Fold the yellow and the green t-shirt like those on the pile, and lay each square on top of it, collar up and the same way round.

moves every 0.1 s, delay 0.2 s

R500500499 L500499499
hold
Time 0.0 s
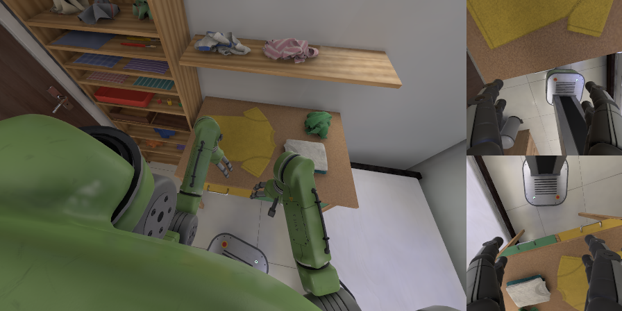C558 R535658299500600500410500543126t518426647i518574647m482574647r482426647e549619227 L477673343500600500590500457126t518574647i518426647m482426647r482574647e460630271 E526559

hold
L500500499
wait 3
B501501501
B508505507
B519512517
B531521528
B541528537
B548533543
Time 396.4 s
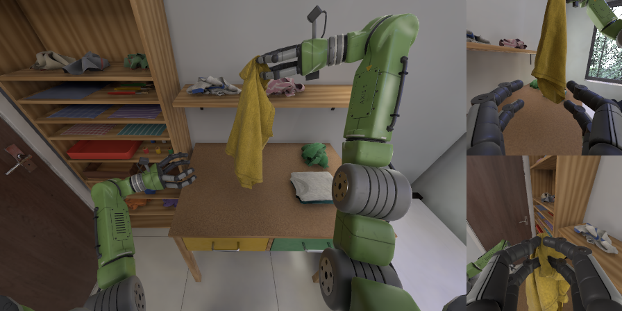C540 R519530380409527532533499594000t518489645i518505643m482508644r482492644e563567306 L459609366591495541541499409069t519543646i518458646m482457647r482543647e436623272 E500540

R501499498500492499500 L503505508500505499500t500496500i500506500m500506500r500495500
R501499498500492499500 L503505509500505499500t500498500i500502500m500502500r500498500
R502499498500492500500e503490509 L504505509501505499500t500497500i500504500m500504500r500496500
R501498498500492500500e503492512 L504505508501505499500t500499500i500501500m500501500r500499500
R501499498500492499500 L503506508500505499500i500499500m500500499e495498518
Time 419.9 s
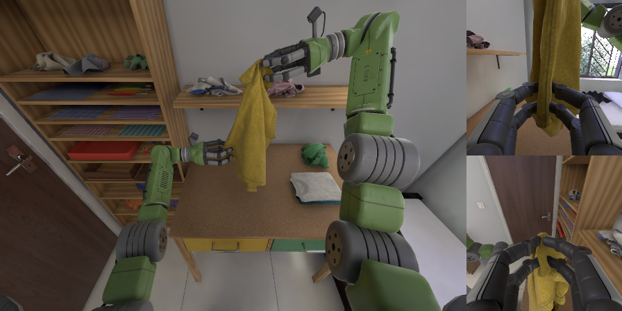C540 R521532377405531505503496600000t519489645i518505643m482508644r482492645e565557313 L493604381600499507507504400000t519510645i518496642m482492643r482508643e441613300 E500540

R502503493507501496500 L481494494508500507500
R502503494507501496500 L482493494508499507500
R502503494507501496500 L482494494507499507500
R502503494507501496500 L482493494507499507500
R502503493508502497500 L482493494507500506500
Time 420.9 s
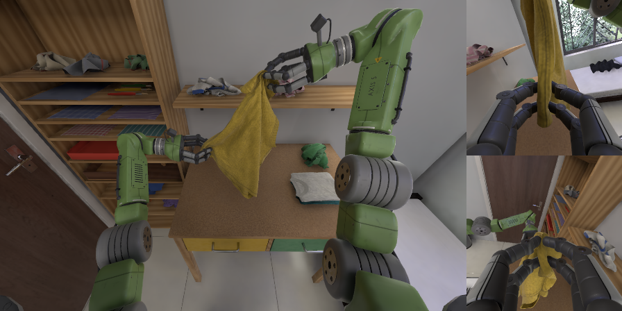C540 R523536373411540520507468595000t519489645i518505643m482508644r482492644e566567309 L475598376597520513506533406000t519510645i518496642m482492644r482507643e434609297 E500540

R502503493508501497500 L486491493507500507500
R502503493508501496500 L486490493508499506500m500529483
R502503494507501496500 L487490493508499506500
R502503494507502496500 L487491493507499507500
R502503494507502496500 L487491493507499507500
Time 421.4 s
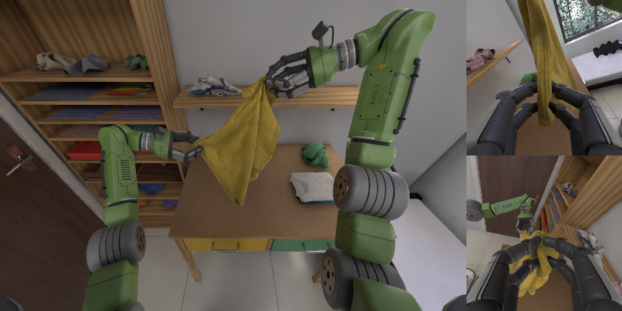C540 R524538371414543528507455589000t519489645i518505643m482508644r482492644e566572307 L467593374594530518503546411000t519510645i518496642m482492644r482507643e432606295 E500540

R502503494507501497500 L488490493507499506500m500529482
R502504494507501497500 L489490493507498505500
R502504494508502496500 L489489493508496505500
R502503493508502496500 L489488493508496505500
R502503493507501496500 L489488492507496505500
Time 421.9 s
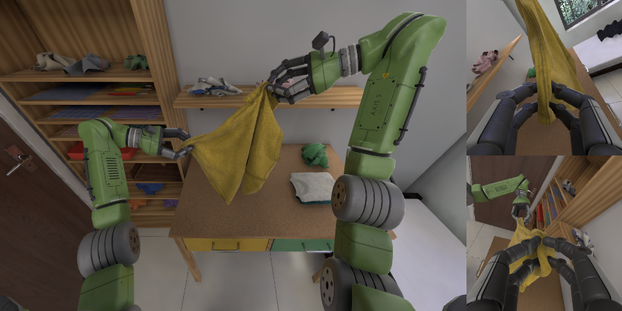C540 R525541369418544537506443582000t519489645i518505643m482508644r482492644e566577305 L460589371589537526501557418000t519510645i518496642m482492644r482508644e430605293 E500540

R502503494507501496500 L490487492507496505500
R502504494507501497500 L491487493507495505500
R502504494507501497500 L490487493508495505500
R502503494508502496500 L491486492508496505500
R502503494508502496500 L491485492507496505500i500526484r500471483
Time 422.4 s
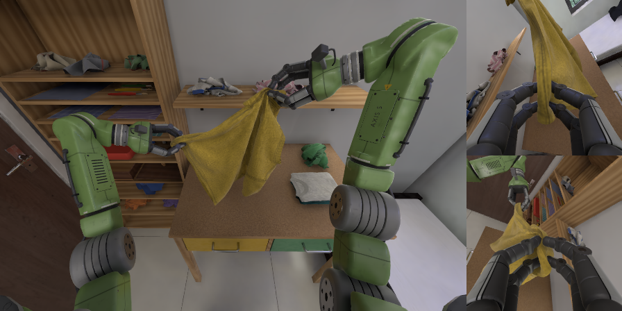C540 R527543366422544544504432574000t519489645i518505643m482508644r482492644e565583302 L455583368583540539502568427000t519510645i518496642m482492644r482507644e428605289 E500540

R502504494507501497500 L492484492507496504500
R502504494507501497500 L492485492507496504500
R502503494507502496500 L493485493508496505500
R502503494507502496500 L493484492508496505500t500477487
R502503494507501497500 L494485493507496504500
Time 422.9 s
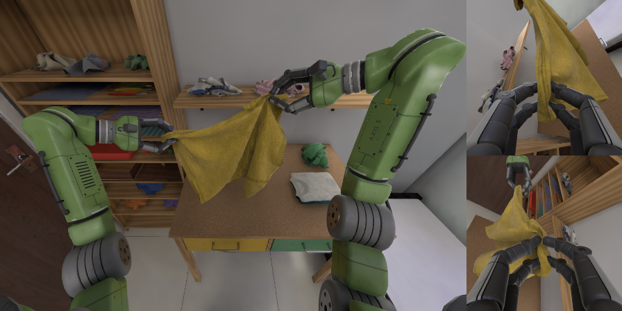C540 R528545364426542553502423563000t519489645i518505643m482508644r482492644e565588300 L450575365576541550500577436000t519510645i518496642m482492644r482507644e427605287 E500540

R502502496505500498500 L497490495504497503500
L499496497
Lm500530481
hold
Lr500471482
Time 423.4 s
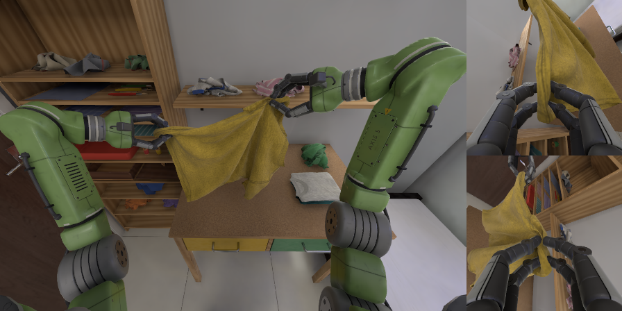C540 R528546364428540557500418558000t519489645i518505643m482508644r482492644e565591299 L448571364572541556500581441000t519510645i518496642m482492644r482507644e427605286 E500540

hold
hold
hold
hold
hold
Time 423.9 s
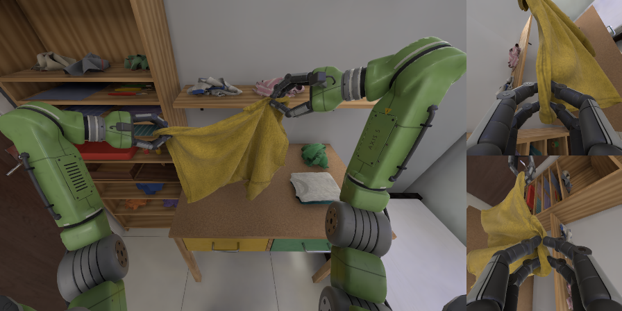C540 R528546363428541556500419558000t519489645i518505643m482508644r482492644e565591299 L448571363572541556500581441000t519510646i518497642m482492644r482507644e427605285 E500540

hold
hold
hold
hold
Li500526484
hold
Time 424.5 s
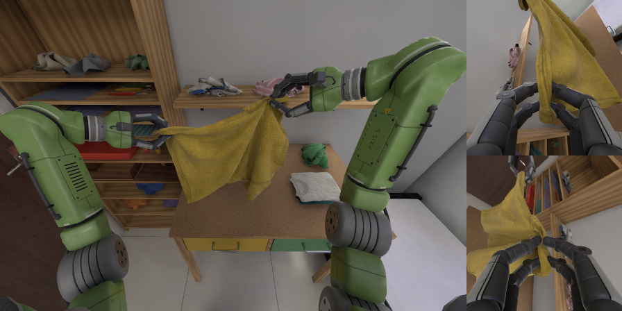C540 R528546363428541556500419558000t519489645i518505643m482508644r482492644e565591299 L448571364572541556500581441000t519510645i518496642m482492644r482507644e427605285 E500540

R500499498
hold
hold
hold
hold
hold
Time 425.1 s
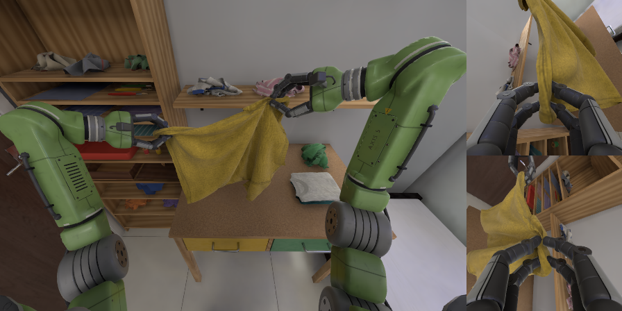C540 R528546363428541556500419558000t519489645i518505643m482508644r482492644e565591299 L448571363572541556500581441000t519510646i518497642m482492644r482507644e427605285 E500540

hold
R501500497500501500500e501503503 L500499498501500500500e500499501
R503504494501502499500 L501499494501499500500
R505509491502503498500 L502499490502498501500
R506511488502503498500 L502498488
R507512487502503498500 L502498488502499501500
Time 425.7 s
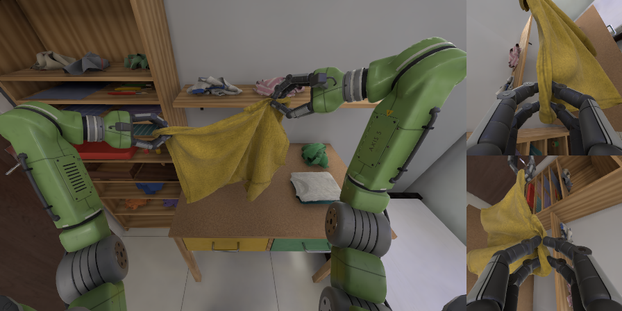C540 R529547362430541559500418557000t519489645i518505643m482508644r482492644e565593298 L448570362571541558500582443000t519510646i518497642m482492644r482507644e428605283 E500540

R506512488502503498500 L502498488502499501500
R506513489502503498500 L502499489502499501500
R506512489502503498500 L502499489502499501500
R506512489501503497500 L502499489502498501500
R506512488501503497500 L503498489502498501500
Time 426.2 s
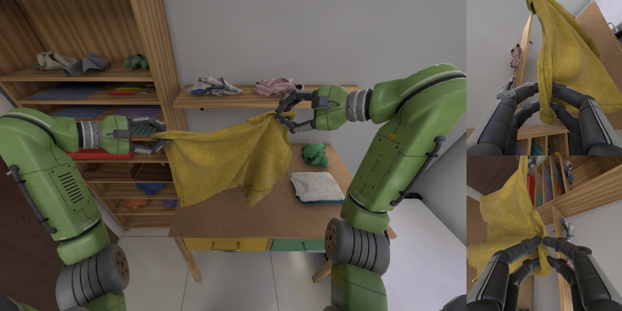C540 R533554356435540565501416554000t519489645i518505643m482508644r482492644e565602292 L449570357569540561500584446000t519510645i518497642m482492644r482507644e429607280 E500540

R507512488502503498500 L503498488502499501500
R507512488502503498500 L502498488502499501500
R506512489502503498500 L502498488502499501500
R506512489501503498500 L502499489502499501500
R506511489501503498500 L502499490502499501500
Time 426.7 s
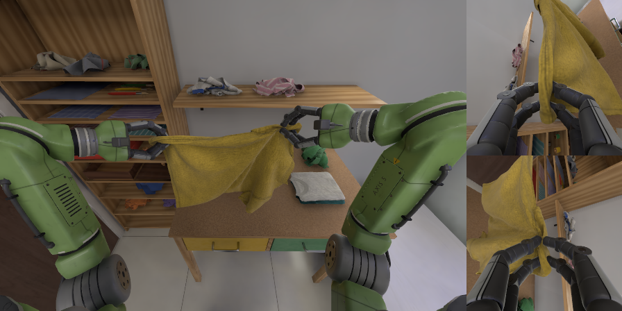C540 R536561351441541570500414551000t519490645i518505643m482508644r482492644e565609286 L450569351566539565500586449000t519510646i518497642m482492644r482507644e430610276 E500540

R504507493 L501499493
R501502497
hold
hold
hold
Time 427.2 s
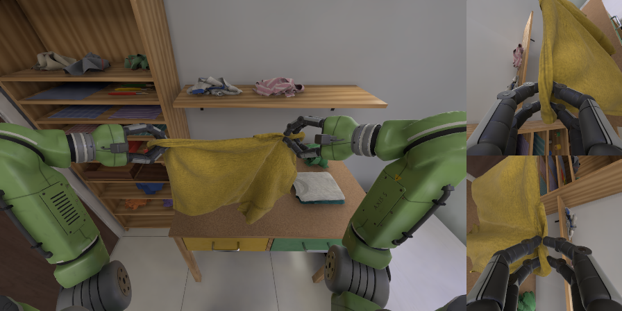C540 R538564349444541572500413550000t519490645i518505643m482508644r482492644e564612283 L450569349565538566500587450000t519510646i518497642m482492644r482507644e431611274 E500540

hold
hold
hold
hold
hold
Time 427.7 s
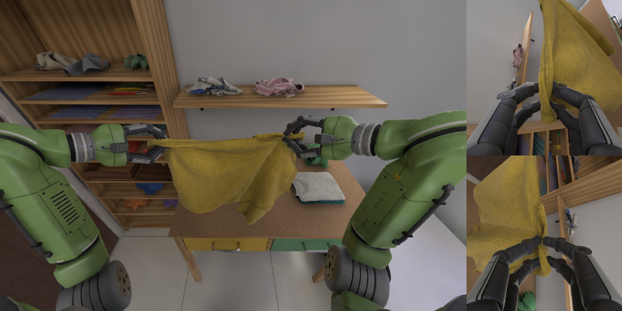C540 R538564349444541572500413550000t519490645i518505643m482508644r482492644e564612283 L450569349565538566500587450000t519510646i518497642m482492644r482507644e431611274 E500540

hold
hold
hold
hold
hold
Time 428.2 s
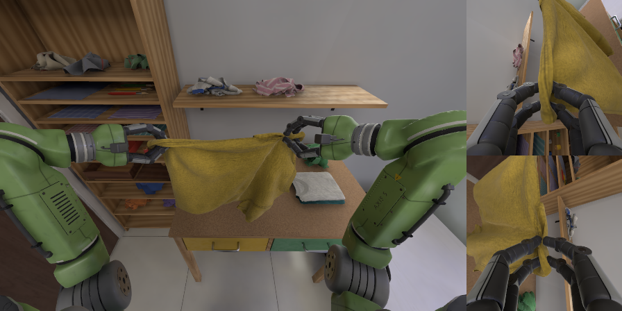C540 R538564349444541572500413550000t519490645i518505643m482508644r482492644e564612283 L450569349565538566500587450000t519510646i518497642m482492644r482507644e431611274 E500540

hold
hold
hold
hold
hold
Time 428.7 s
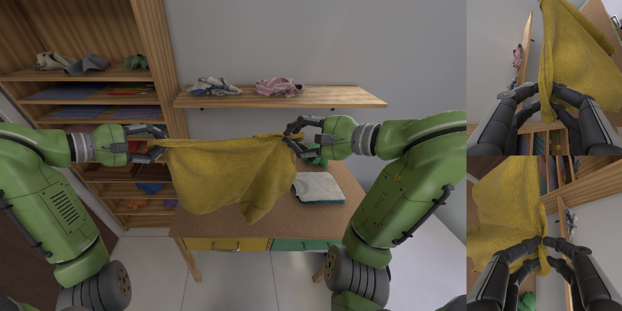C540 R538564349444541572500413550000t519490645i518505643m482508644r482492644e564612283 L450569349565538566500587450000t519510646i518497642m482492644r482507644e431611274 E500540

hold
hold
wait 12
R500500498 L500500498
R499500496 L500505496
R498501493501501499500 L499510493
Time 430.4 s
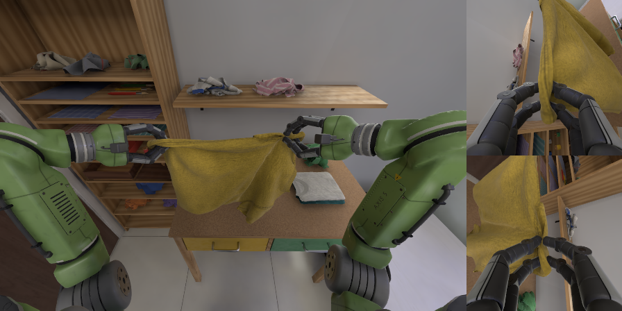C540 R538564349444541572500413550000t519490645i518505643m482508644r482492644e564612283 L450569349565538566500587450000t519510646i518497642m482492644r482507644e431611274 E500540

R497501491 L499513491
R497501491500501499500 L499513491
R498501492 L499513492
R498502492500501499500 L499513493
R498501492 L499513493
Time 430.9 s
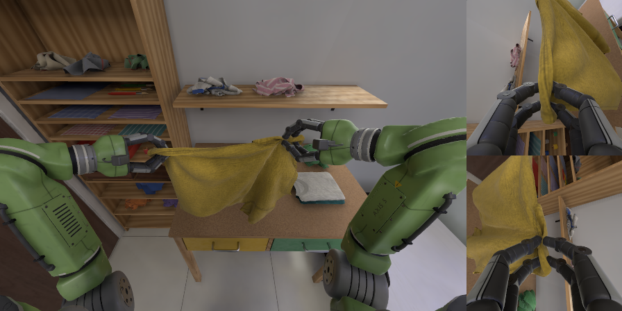C540 R536565345445542573500413550000t519490645i518505643m482508644r482492644e563613281 L450576345565538566500587450000t519510646i518497642m482492644r482507644e433616269 E500540

R497501492500501500500 L499513492
R497501492 L499514491
R497502492500501499500 L499513492
R497501492 L499513492
R497501492500501499500 L499512493
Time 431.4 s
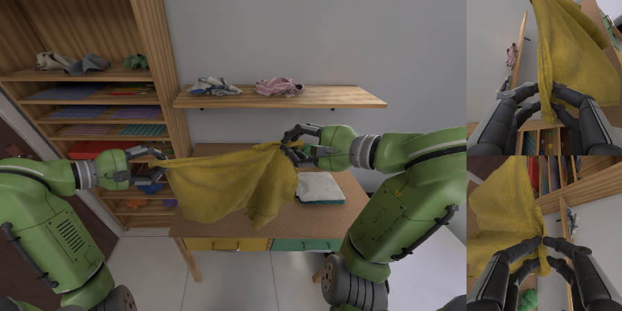C540 R535566342447542574500413549000t519490645i518505643m482508644r482492644e561614278 L449583342565538566500587450000t519510646i518497642m482492644r482507644e436621264 E500540

L499508495
R500500497
hold
hold
hold
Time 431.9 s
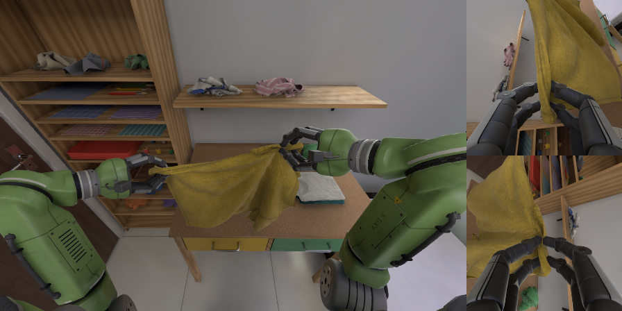C540 R534567340448542574500413550000t519490645i518505643m482508644r482492644e560615277 L449587340565538566500587450000t519510646i518497642m482492644r482507644e438623261 E500540

hold
hold
hold
Le496507505
hold
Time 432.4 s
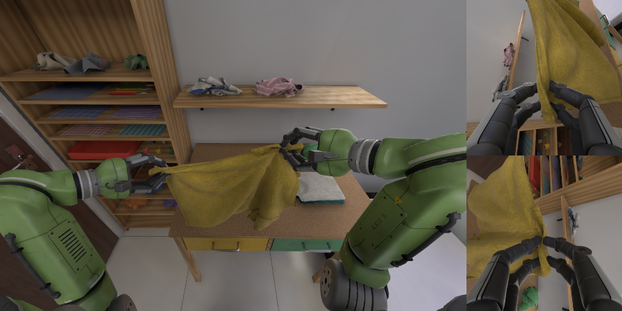C540 R534567340448542574500413550000t519490645i518505643m482508644r482492644e560615277 L449587340565538566500587450000t519510646i518497642m482492644r482507644e437623261 E500540

hold
hold
Le497506505
hold
hold
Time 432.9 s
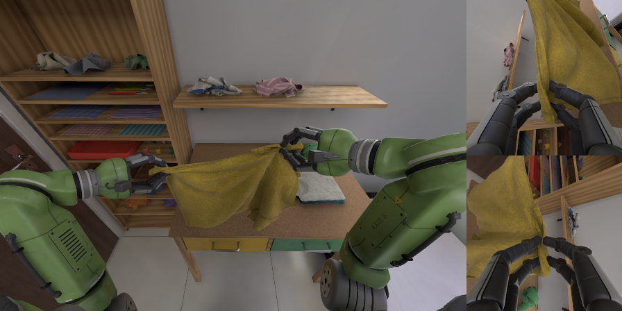C540 R534567340448542574500413550000t519490645i518505643m482508644r482492644e560615277 L449587340565538566500587450000t519510646i518497642m482492644r482507644e437624262 E500540

hold
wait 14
R500511499499502499500 L501511499499498501500
R500523500498503498500 L501522500498496502500
R500527501498504498500 L501527501498496503500
R500526503498504498500 L500526502498496503500
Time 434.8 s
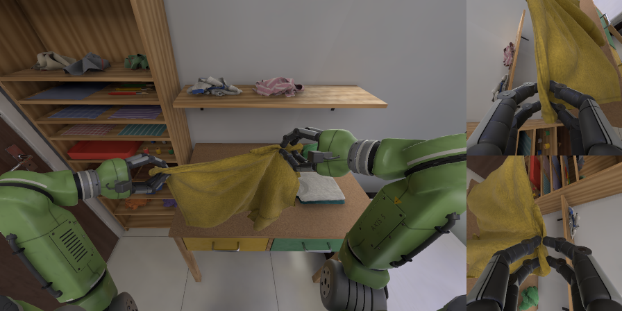C540 R534571340450544575500414551000t519490645i518505643m482508644r482492644e559618275 L449591341562540567500586449000t519510646i518497642m482492644r482507644e438627260 E500540

R499525504497504497500 L500525504498496503500
R499523505497504497500 L501523505498496502500
R500522507498505497500 L500522507498496503500
R500521508498505497500 L500520508498496503500
R499520511498505496500 L501519510498495503500
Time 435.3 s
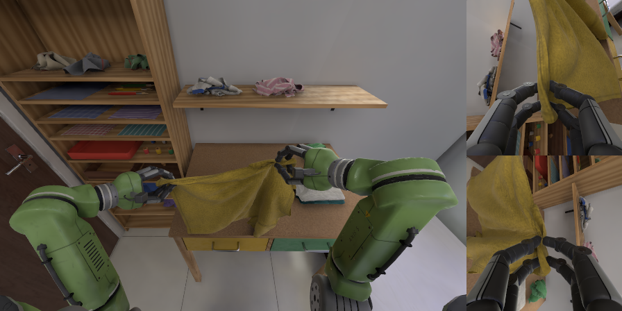C540 R534584343457549576500416554000t519490645i518505643m482508644r482492645e555627272 L449604343556545569500584446000t519510646i518497642m482492644r482507644e443633256 E500540

R499520513497505496500 L501519512498495503500
R500519516498505496500 L501518515498496503500
R500518518498506496500 L500518517498496504500
R499518519498506496500 L500517518498495504500
R499518520498505496500 L501516519498495503500
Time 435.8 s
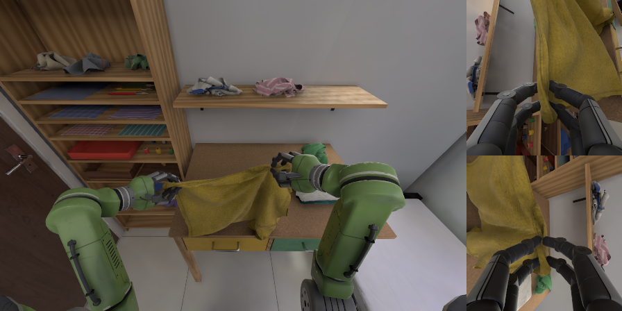C540 R534595351468555577499418558000t519490645i518505643m482508644r482492645e551632274 L449614351548551571499582442000t519510646i518497642m482492644r482507644e444636257 E500540

R500517520498505496500 L501516519498495503500
R500517520498505496500 L501516519498495503500
R500517520498506496500 L501516519499495503500
R500517520499506496500 L500515519499496503500
R499517519499505496500 L500516518498496504500
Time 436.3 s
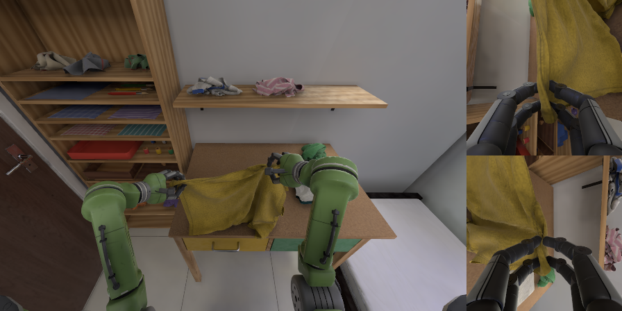C540 R534606363481561577499421562000t519490645i518505643m482508644r482492645e547635278 L449625362538557573500579439000t519510646i518497642m482492644r482507644e445638260 E500540

R499517519498504496500 L501515518498495504500
R500517519498504497500 L501516518498495504500
R500516518498505497500e498502502 L501515518498495504500e501507513
R500516518499505496500 L501515517498495504500
R500517519498504496500 L501515518498496504500
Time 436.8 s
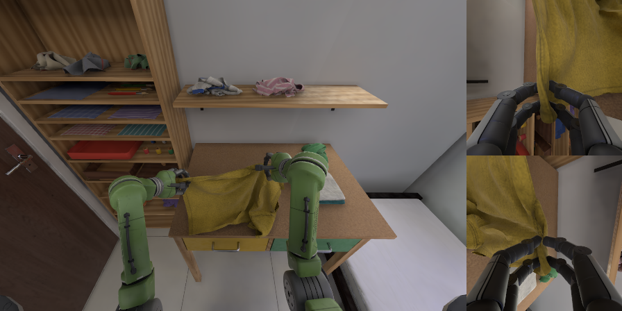C540 R534614373490564576500423564000t519490645i518505643m482508644r482492645e545636281 L449633372529562573499577436000t519510646i518497642m482492644r482507644e445640266 E500540

R499516519498504496500 L500515518498496504500
R500516519498505496500 L501515519498495504500
R500515520499505496500 L501515519498495504500
R499515520499504496500 L501514519499496504500
R500515520498504496500 L501513519499496504500
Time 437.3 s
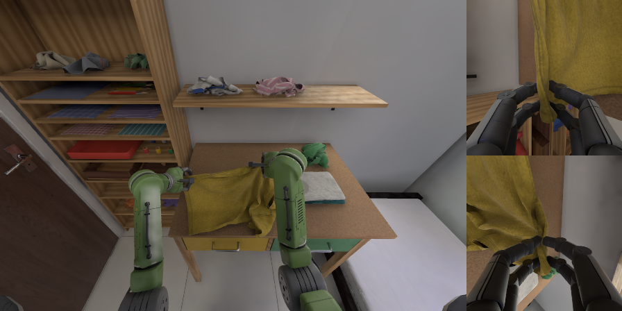C540 R534623384502568574500426568000t519490645i518505643m482507644r482492645e542636285 L449641382519567572499574432000t519510646i518497642m482492644r482507644e446640272 E500540

R500514520498504497500 L501512519498495504500
R500513521499504497500 L501512519499496503500
R500513521500503497500 L500512519500497502500
R500512521501503497500 L500512519500498502500
R500511521501503497500 L500510519500498502500
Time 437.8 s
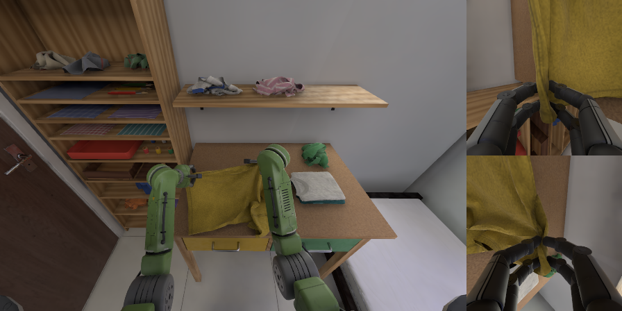C540 R534631395511570571500429570000t519490645i518505643m482507644r482492645e539634291 L449649393510569571500572430000t519510646i518497642m482492644r482507644e448638279 E500540

R500511522500503497500 L501510520501498502500
R500512523500503497500 L501510520501498502500
R499511523501503497500 L501509520500498502500
R499510523501503497500 L501508521500498502500
R500509523501503497500 L500508521501498502500
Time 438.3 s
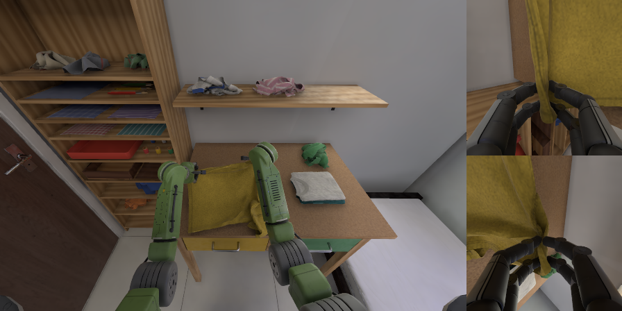C540 R534639409520569570500429570000t519490645i518505643m482507644r482492645e537630298 L449655405504570571500571430000t519510646i518497642m482492644r482507644e449636287 E500540

R500508522501503498500 L500507519501498502500
R500505513 L500504511
hold
hold
hold
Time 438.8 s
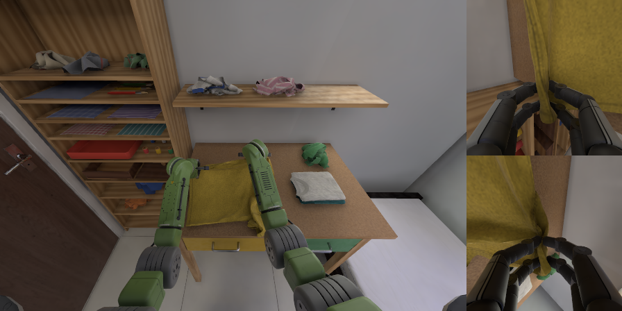C540 R534643418525568569500429570000t519490645i518505643m482507644r482492645e535626303 L449659413501570571500571430000t519510646i518497642m482492644r482507644e449633293 E500540

hold
hold
R501500500
R501500500
hold
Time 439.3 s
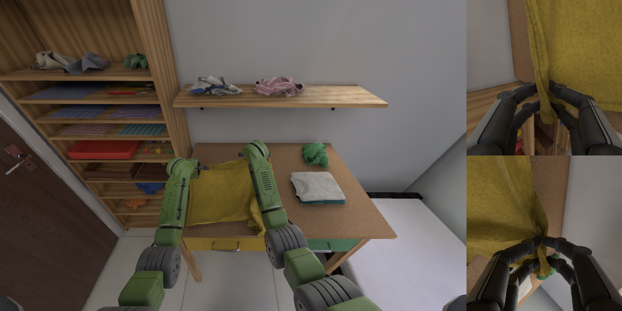C540 R534642418525568569500428570000t519490645i518505643m482507644r482492645e535626303 L449659413501570572500572430000t519510646i518497642m482492644r482507644e449633293 E500540

hold
hold
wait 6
B501500500
B508500500
B519500500
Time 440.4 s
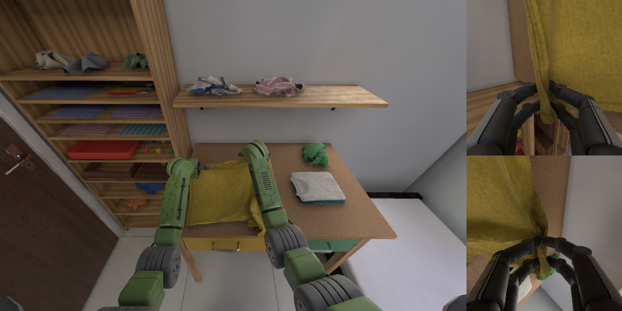C540 R534642418525568569500428570000t519490645i518505643m482507644r482492645e535626303 L449658413501570572500572430000t519510646i518497642m482492644r482507644e449633293 E500540

B531500500
B539500500
L501503503 B543500500
B543500500
B538500500
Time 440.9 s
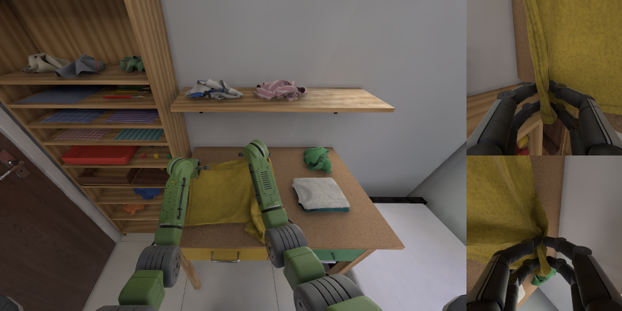C540 R534643419525568569500429570000t519490645i518505643m482507644r482492645e535626304 L449659414501570572500572430000t519510646i518497642m482492644r482507644e449633293 E500540

B530500500
B518500500
hold
hold
L500497497
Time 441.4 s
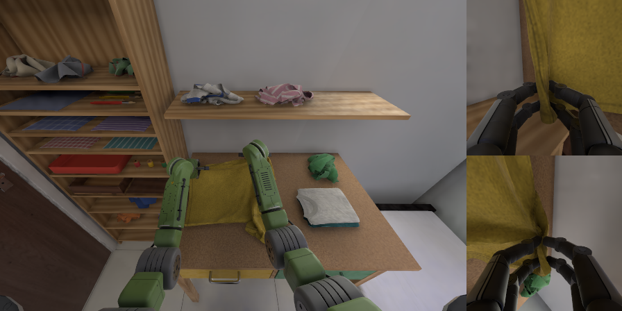C540 R534643417525568569500429570000t519490645i518505643m482507644r482492645e535626301 L450659412501570571500571430000t519510646i518497642m482492644r482507644e449634290 E500540

hold
hold
hold
hold
hold
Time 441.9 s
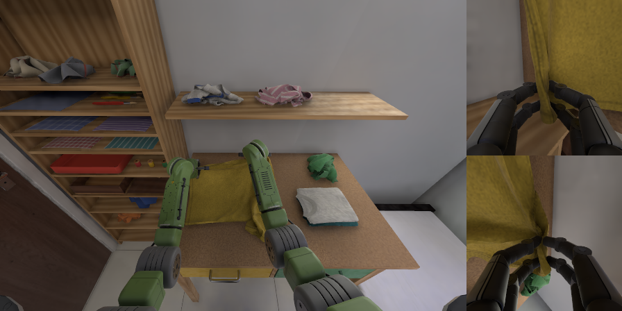C540 R534643418525568569500428570000t519490645i518505643m482507644r482492645e535626303 L449659413501570572500572430000t519510646i518497642m482492644r482507644e449633293 E500540

hold
hold
hold
hold
E500511
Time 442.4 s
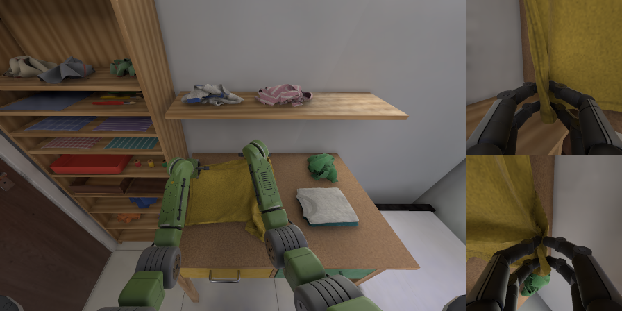C540 R534642418525568569500428570000t519490645i518505643m482507644r482492645e535626303 L449659413501570572500572430000t519510646i518497642m482492644r482507644e449633293 E500540

E500535
E500559
E500568
E500554
hold
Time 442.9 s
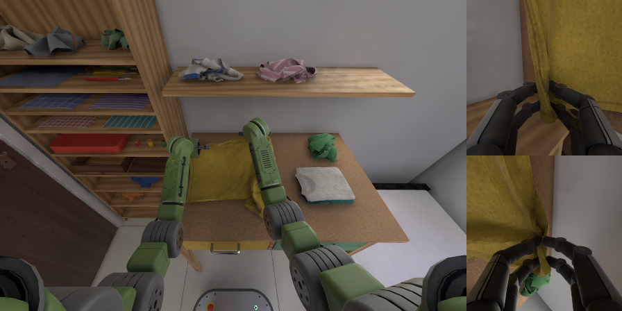C551 R534640420524568569500428570000t519490645i518505643m482507644r482492645e535623305 L449656415501570572500572430000t519510646i518497642m482492644r482507644e449631295 E500551

hold
hold
hold
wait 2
R501504511 L500506510
R501510523 L500512520
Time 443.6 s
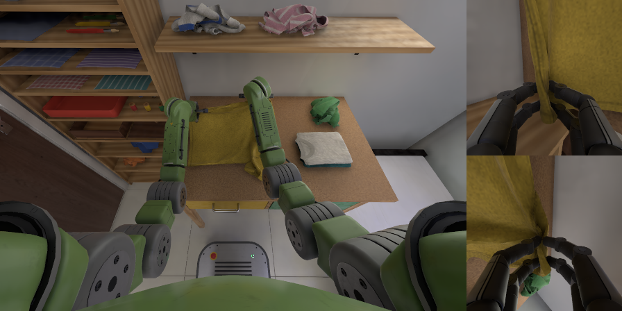C557 R534638421524568569500428570000t519490645i518505643m482507644r482492645e535622306 L449654416501570572500572430000t519510646i518497642m482492644r482507644e449629296 E500557

R501513525 L500515523
R501513520 L500515520
R502512513 L501513515
R502511508 L501511510
R502511503 L500511506
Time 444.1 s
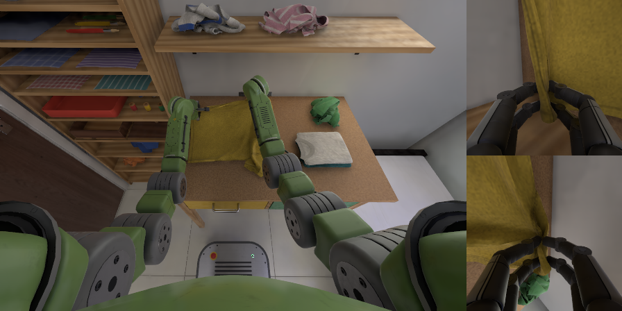C557 R535644431525568569500429570000t519490645i518505643m482507644r482492645e535615313 L449661425501570571500571430000t519510646i518497642m482492644r482507644e449624304 E500557

R501511500 L500511502
R501512494499500499500 L500511498499500501500
R501512488497500499500 L500510495497500500500
R501511482496500500500 L500508493496500500500
R502511479496500500500 L500506491496500500500
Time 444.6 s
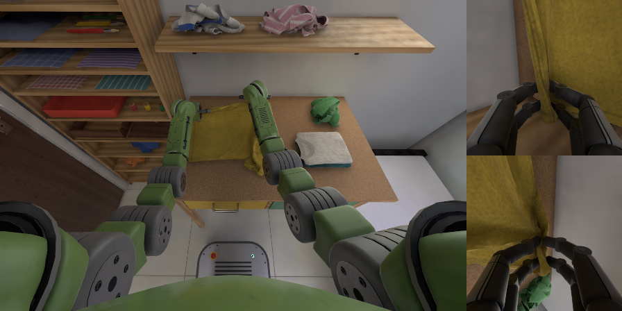C557 R535651432525568568500429571000t519490645i518505643m482507644r482492645e535616312 L449668428500571571499571429000t519510646i518497642m482492644r482507644e449624306 E500557

R502510479496500500500 L501504490496500500500
R501510481496500500500 L500502491496500500500
R500509481496500500500 L500502491496500500500
R500509481496500500500 L500502490496500500500
R500508480496501500500 L500501490496500500500
